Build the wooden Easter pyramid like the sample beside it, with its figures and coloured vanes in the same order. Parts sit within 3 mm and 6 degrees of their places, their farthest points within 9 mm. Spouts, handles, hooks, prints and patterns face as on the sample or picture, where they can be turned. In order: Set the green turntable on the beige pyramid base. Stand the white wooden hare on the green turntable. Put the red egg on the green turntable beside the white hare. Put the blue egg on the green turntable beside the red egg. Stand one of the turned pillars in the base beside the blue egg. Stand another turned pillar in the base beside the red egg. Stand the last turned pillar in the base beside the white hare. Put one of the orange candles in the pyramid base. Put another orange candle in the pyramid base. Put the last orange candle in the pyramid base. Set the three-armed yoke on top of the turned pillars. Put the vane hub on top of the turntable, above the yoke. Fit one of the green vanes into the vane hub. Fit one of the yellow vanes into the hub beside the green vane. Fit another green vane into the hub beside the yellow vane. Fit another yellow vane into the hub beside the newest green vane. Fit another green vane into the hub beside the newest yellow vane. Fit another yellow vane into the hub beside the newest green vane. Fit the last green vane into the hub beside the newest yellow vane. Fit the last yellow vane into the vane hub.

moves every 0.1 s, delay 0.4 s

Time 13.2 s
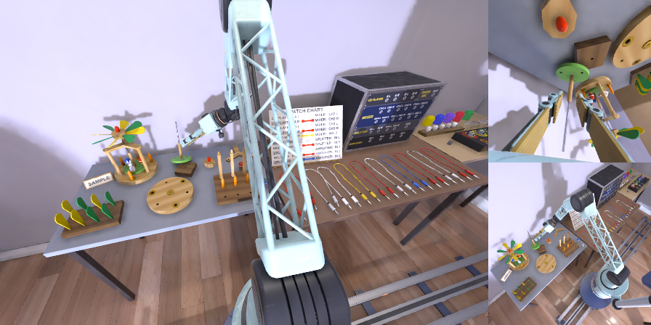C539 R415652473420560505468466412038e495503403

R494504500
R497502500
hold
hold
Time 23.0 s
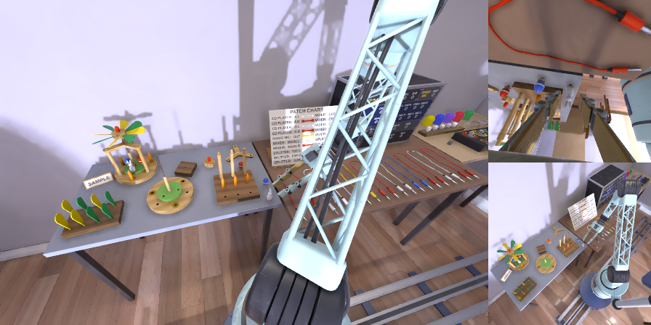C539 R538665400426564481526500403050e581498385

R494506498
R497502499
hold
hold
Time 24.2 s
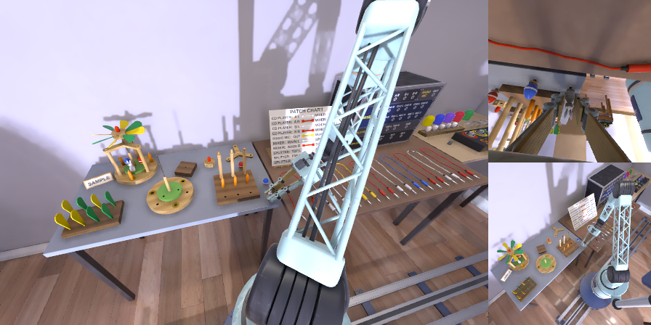C539 R529672397426564481525500403023e579502390

R442478498500502502500
R437483499499503503500
R436488501499504504500
R435491502500504504500
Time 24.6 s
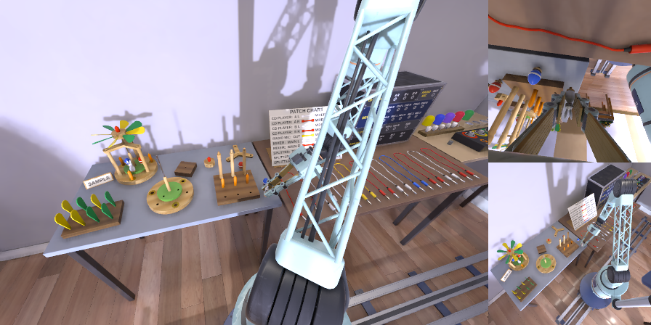C539 R519662396426565481524500403023e567491385

R435494503500504503500
R434497504500504503500
R434499505501504503500
R435501506501505502500
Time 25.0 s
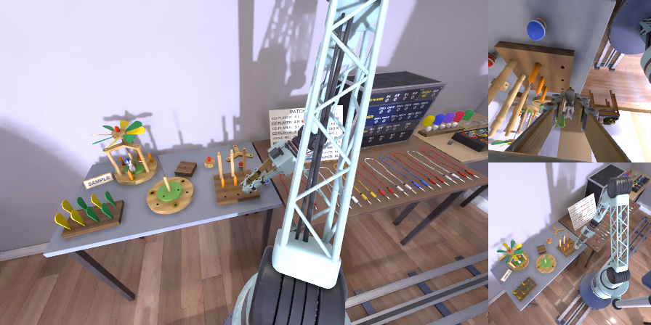C539 R497656396425564482522499402023e552486386

R435502506501505501500
R435504507501504501500
R435505509502504500500
R436507510502504500500
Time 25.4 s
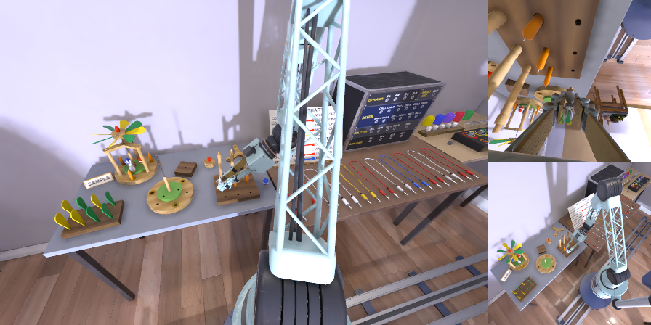C539 R466654397424563485518498402023e526485388

R441508510
R449508511501503501500
R466506509
R482503506
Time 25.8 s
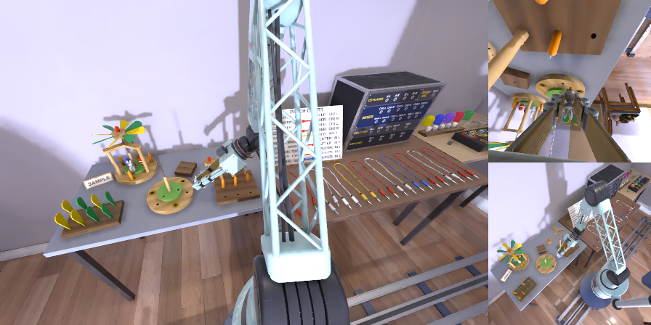C539 R439656400424564489513499401023e503486388

R494501503
hold
hold
hold
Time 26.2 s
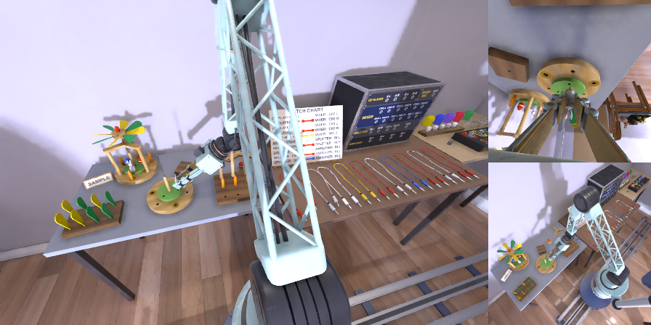C539 R421659403425565490511499401023e491488388

hold
hold
hold
R500506501500501500500
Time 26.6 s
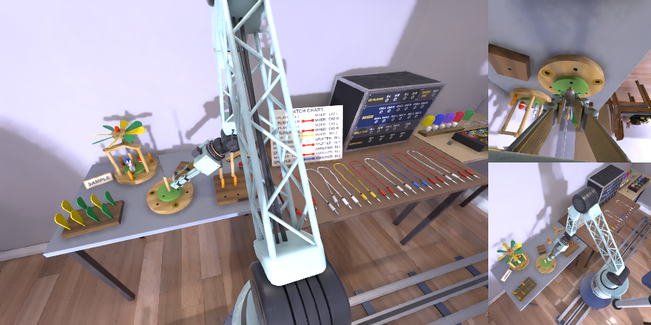C539 R419659404424564492510500401023e490489389

R500511501499501500500
R501514501499501502500
R502513501499501503500
R502513501499501504500
R500514500500500504500
R500509500
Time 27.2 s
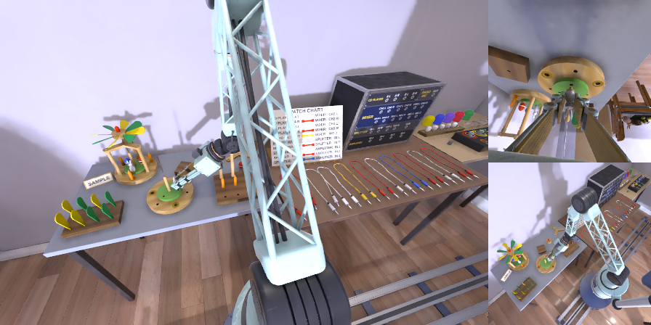C539 R419661404424564492510499400023e490491391

hold
hold
hold
hold
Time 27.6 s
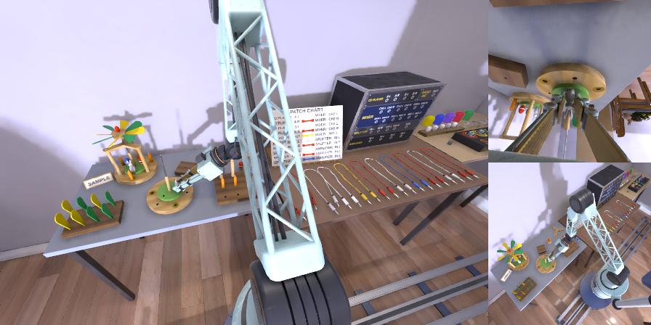C539 R420666405419558492509499400023e491499400

R498502499500500495500
R496499500500499492530
R497499500500499492500
R498500500
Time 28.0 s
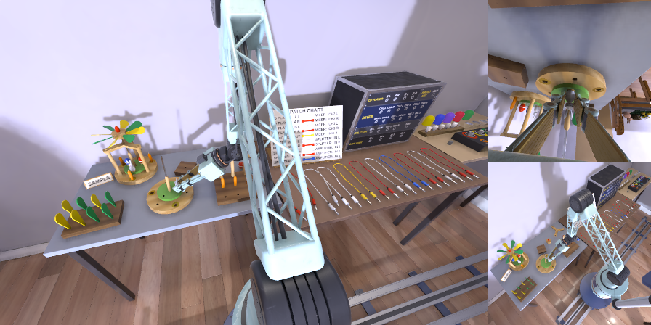C539 R420666405419558492509499400023e491499399

hold
hold
hold
hold
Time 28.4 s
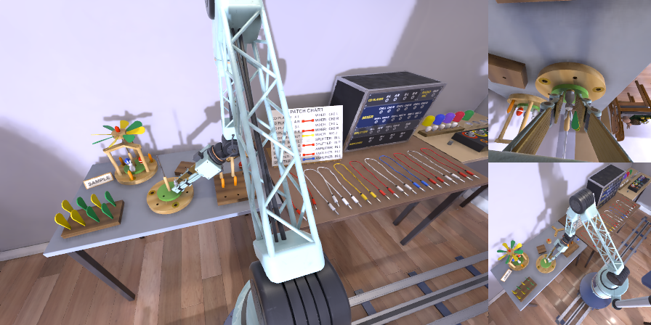C539 R419665405424564491510498401046e489494394

hold
R502498500
R505495500
R513489501
R521481502
R529469498502498501500
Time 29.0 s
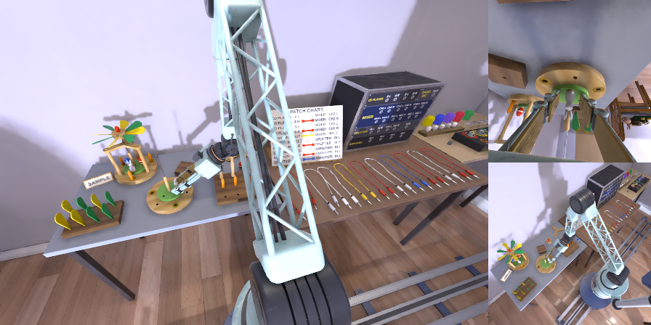C539 R420665404424565491510498401053e489494394

R532460492505494501500
R532455489512486502500
R530454490519478503500
R527458493524472504500
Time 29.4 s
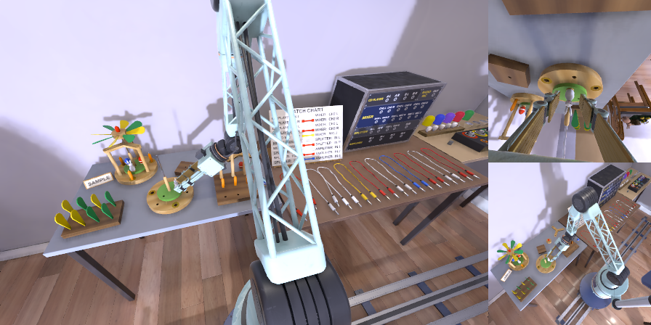C539 R424661405424565492509498400053e494490391

R524463496526469505500
R521468499526467506500
R521469501527468506488
R522470504527468506500
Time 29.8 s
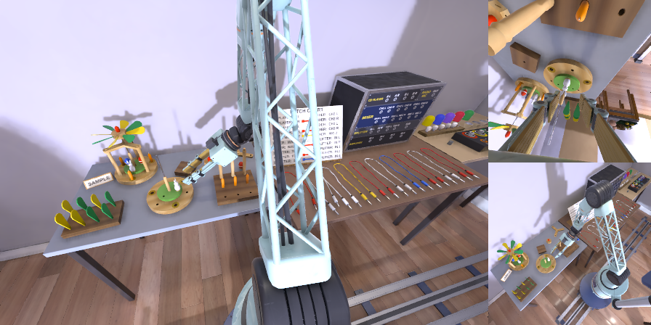C539 R439641401424564489530520407053e509473373

R522470507527468506500
R522473513526468505500
R523475515525468505500
R524478519525468506500
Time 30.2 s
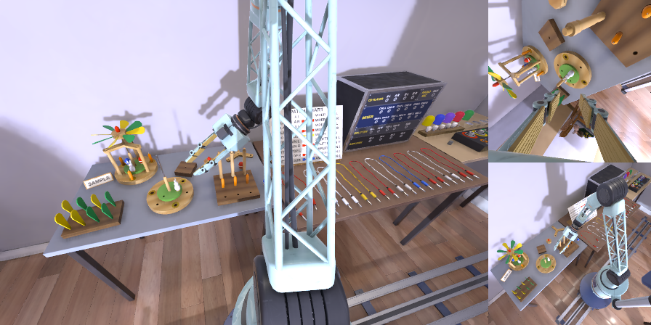C539 R449627401426564481562554443049e515466363

R523482523525468506500
R522486527525468506500
R522491530525468505500
R521496533524467505500
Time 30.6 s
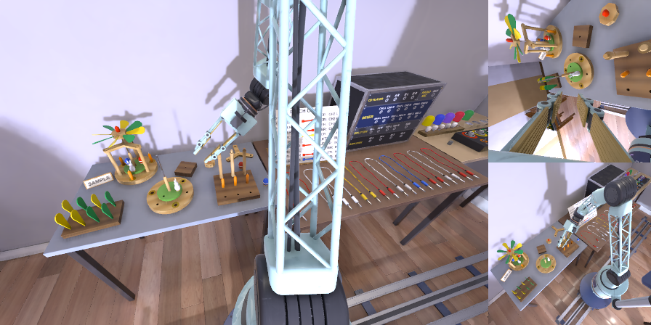C539 R459616406432568474571571499041e518463358

R520501534524466505500
R518508536523466504500
R517511535522466504500
R515516534522465503500
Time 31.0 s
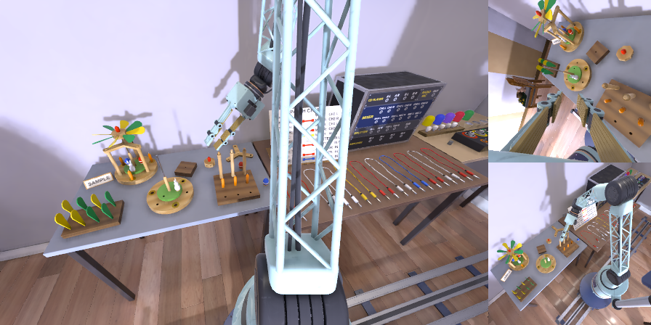C539 R468610417439573469552566554041e520465361

R515520533521464503500
R513523531520464502500
R513526531520464502500
R512529528519463501500
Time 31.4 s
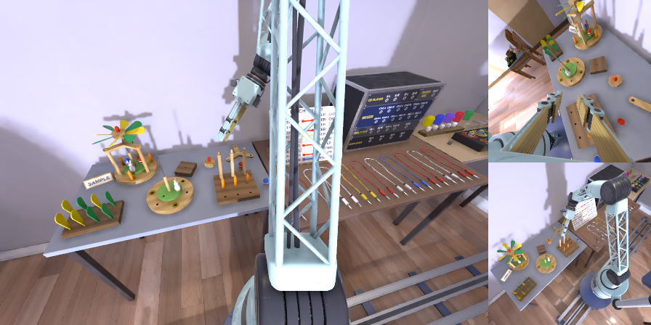C539 R476613432450580466512545588041e519471370

R512531526518462501500
R511534524516462500500
R511537521515461499500
R511543519514461498500
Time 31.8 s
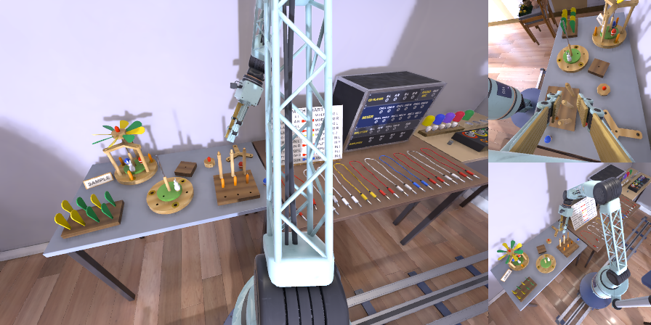C539 R482622444464587466461519590041e515478380

R512549516512463497500
R513553510509473497500
R511552504506483498500
R509538500504492499500
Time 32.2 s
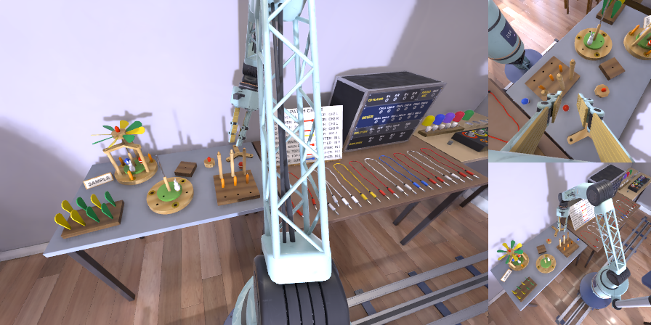C539 R487637454481593469419502558041e510485388

R504521498
R501507498
R500503499501500499500
R500501500
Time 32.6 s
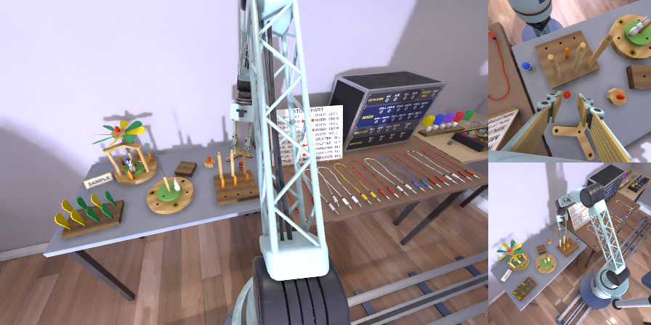C539 R492657457492596473404500527041e508493396

hold
hold
hold
hold
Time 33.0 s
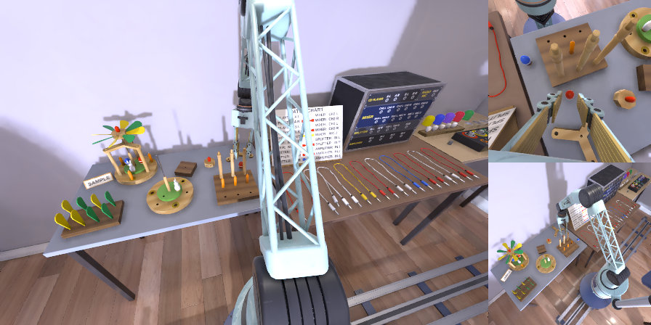C539 R493661456493596475403500526041e507494397

R499505499
R499511497
R498520495
R498524494
R498522496
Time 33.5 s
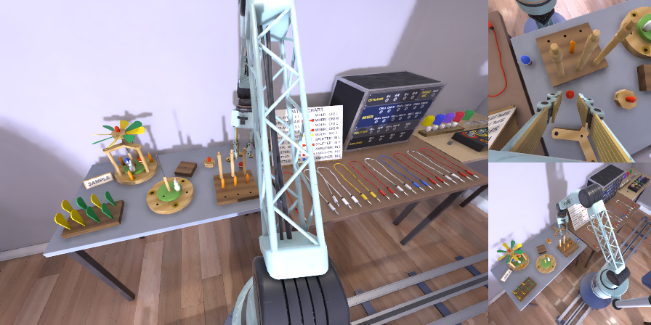C539 R493661457493597475403500526041e507493397

R498515496500500500479
R499507498
R499503499
R500500500
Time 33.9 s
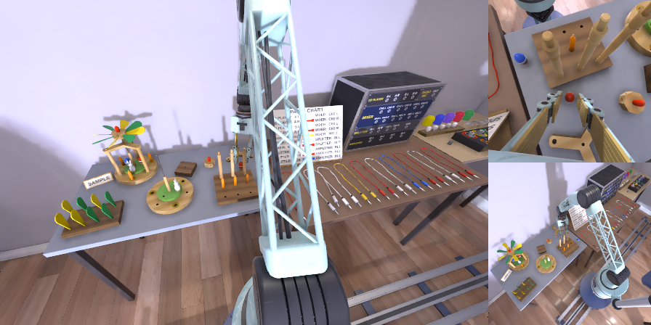C539 R492670454493596474403500526041e506498401

hold
hold
R500498500
R499494500500500500491
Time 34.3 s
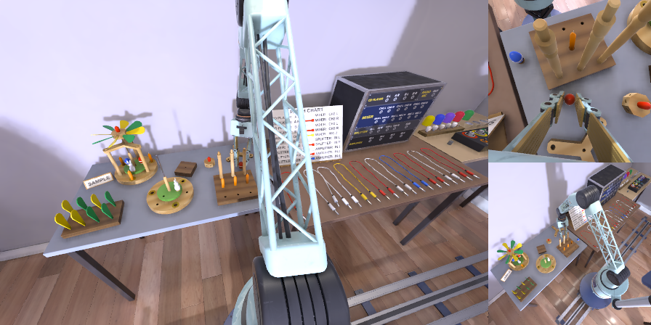C539 R492672454493596475403500526027e506499401

R494485498
R485477496
R469472492500498499500
R455472488500495498504
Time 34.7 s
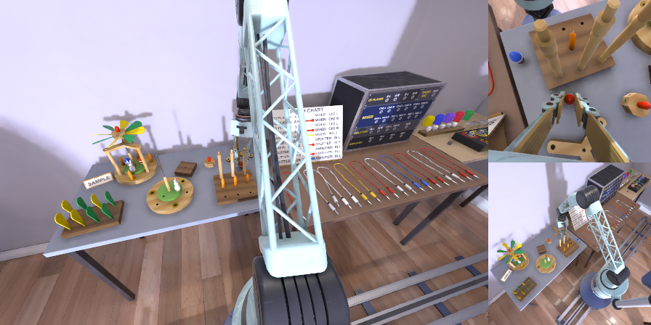C539 R492671454493596475403500526025e506498401

R447474484500491497500
R444476482500488498500
R443479480499487498500
R443482479499487499500
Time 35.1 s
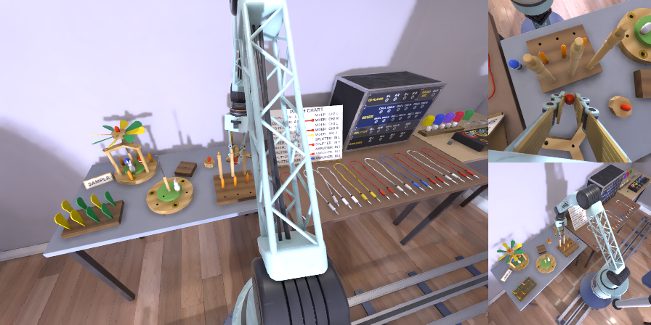C539 R480661451495597475403501523024e499491393

R442485478499487500500
R442487476498487501500
R442490475498487501500
R442493474498487502500
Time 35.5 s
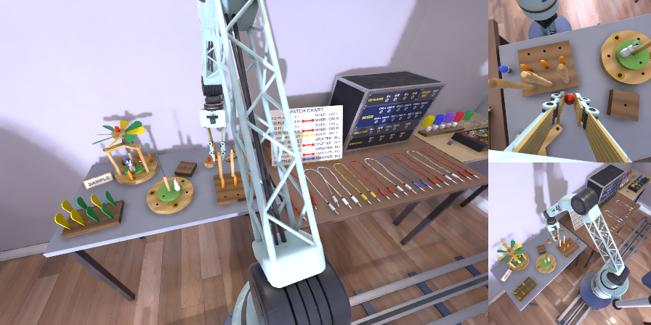C539 R457651442505597476400506505025e482486383

R442497472498487503500
R443502470497488504500
R446509469497489504500
R449516469498489504500
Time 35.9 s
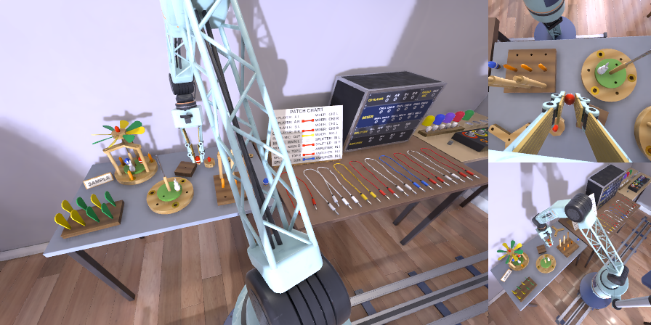C539 R432647432510597477401507485025e467485375

R459524472498492504500
R471527476
R485523485499500503500
R494513493
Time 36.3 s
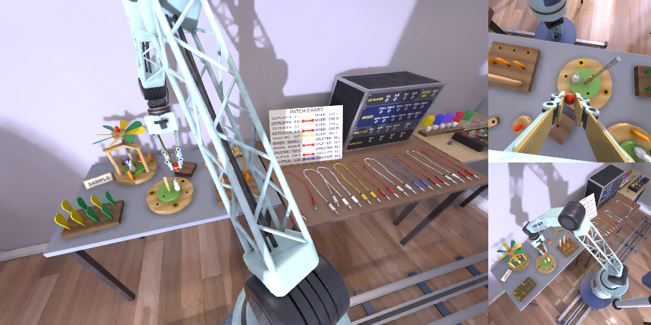C539 R410650419512596476405503468025e452488369

R500505499
hold
hold
hold
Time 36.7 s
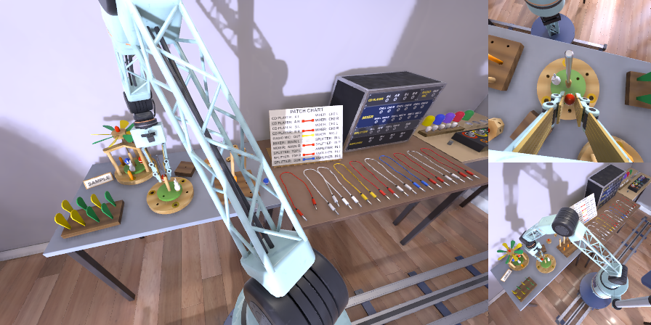C539 R401658412511596476407501464025e445492369

hold
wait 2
R499505500500499500500
R499510500
R498513501499500499500
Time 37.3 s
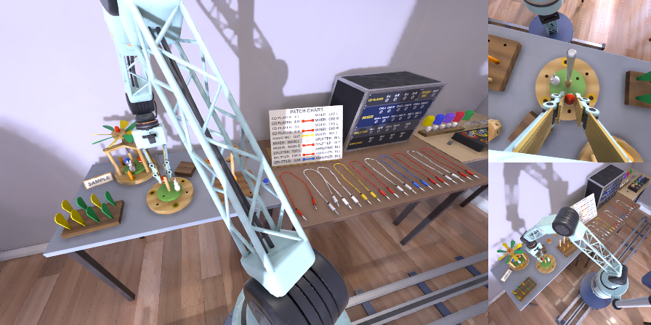C539 R402659412509596475406500465025e446492369

R499513501498500498500
R499513501497500498500
R499512501497500498500
hold
hold
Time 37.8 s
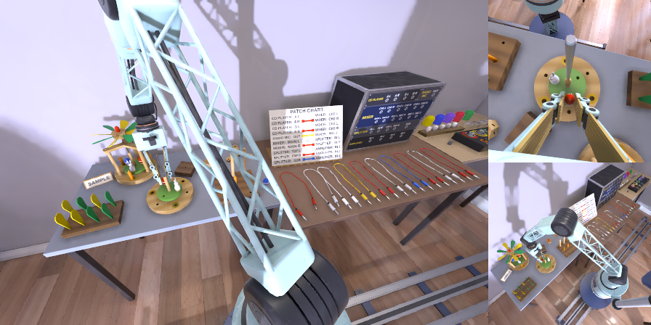C539 R401663412511596474407501464025e443496372

R501505499
hold
hold
R501502498504500502500
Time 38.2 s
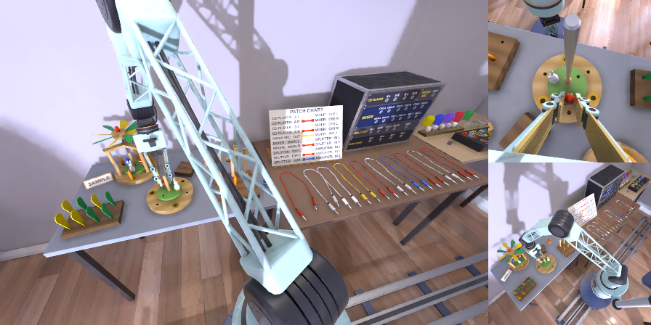C539 R401665413513595471407502464025e441499374

R502499497507500504532
R502498496
hold
R500500500500500500500
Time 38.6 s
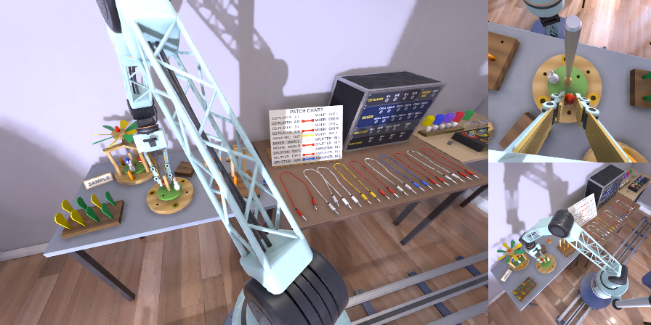C539 R401665412512595472407501464025e442498373

hold
hold
hold
hold
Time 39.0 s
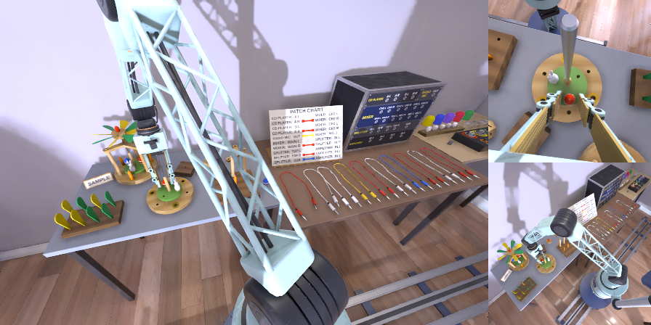C539 R401665412509597477407500464058e444494371

R500497501
R499493502
R499483504
R501473507
R511462511500501500500
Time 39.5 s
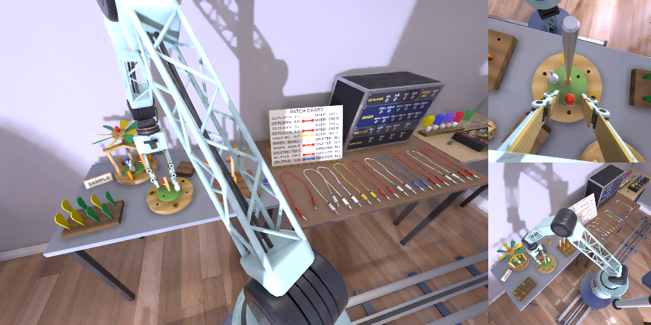C539 R401664412509597477407500464057e444494370

R523457513499504500500
R538457510498510500500
R548461505497516500500
R556468499495521499500
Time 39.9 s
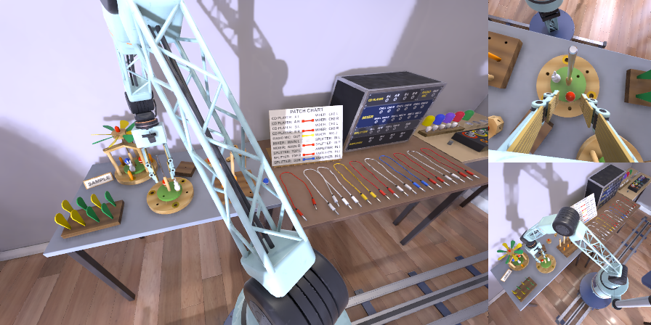C539 R403654415509597478406500465057e449489368

R560474496495524499496
R563482494495526498500
R565485491495526498500
R565492492495526499500
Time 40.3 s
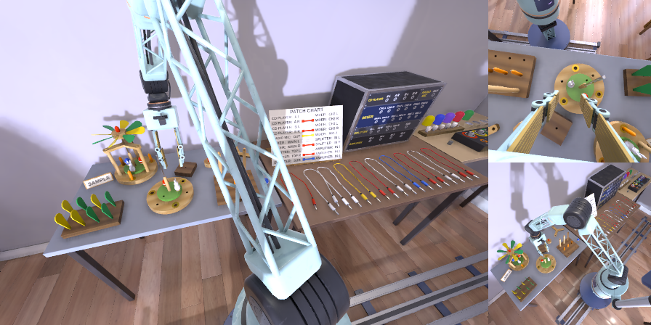C539 R421637417503596473401499485057e466478365

R566497492496526499500
R566502493497526498500
R565506493497526498500
R564510496497525499500
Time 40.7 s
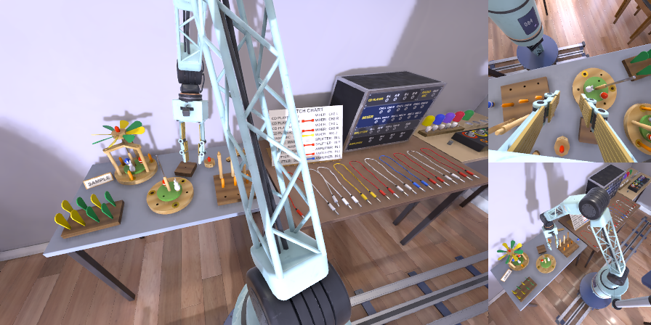C539 R447631414491595469403498523053e487469362

R563514497497525499500
R561518499498525499500
R560521501498525499500
R558524504498524500500
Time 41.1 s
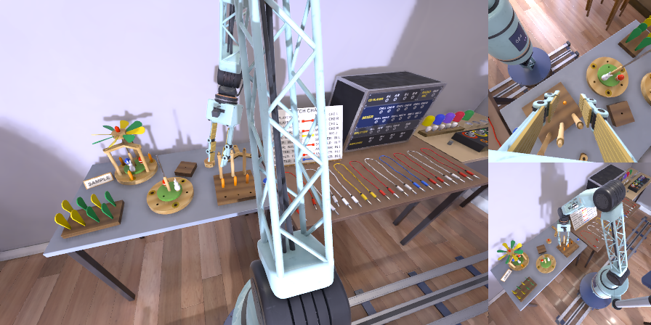C539 R474633412478593471418498558053e506465360

R557527506498524500500
R556531509499523500500
R555534512499521500500
R550536515499516499500
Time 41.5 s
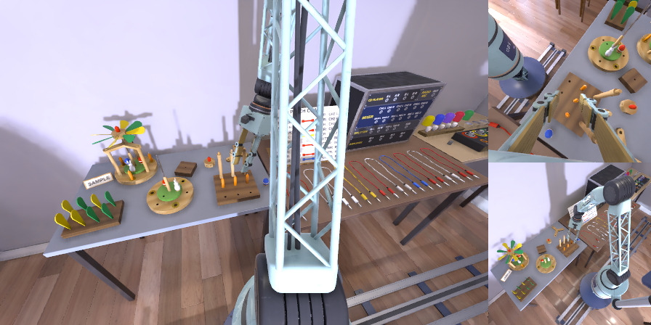C539 R498641413466591478444499583053e524466364

R544535516500509498500
R531527513500504498500
R518517509
R507508504501500497500
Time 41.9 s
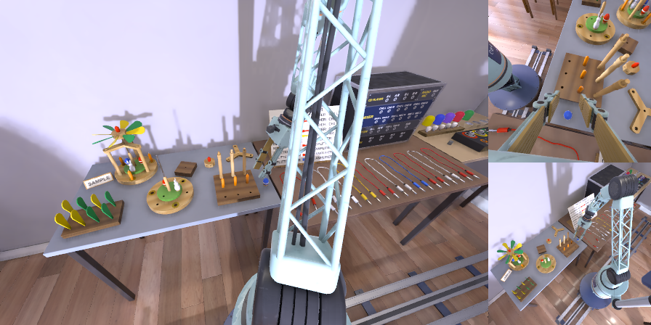C539 R521654418458590487471500596053e543474373

R502503502
hold
hold
hold
